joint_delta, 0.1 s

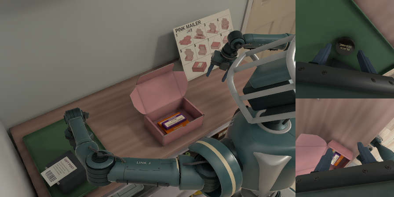R joints 118 56 -104 114 -77 80 104, 442 -210 201, 20 14 -97, -71 -66 -24, 65. L joints 93 57 -105 68 -83 78 -51, 530 444 37, 1 -1 -100, -87 -49 0, 69. Torso joints 371. Base. Camera -245 635 1021, 61 -41 -68, -56 -83 0

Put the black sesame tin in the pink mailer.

L483496499494498482499500 B500500500
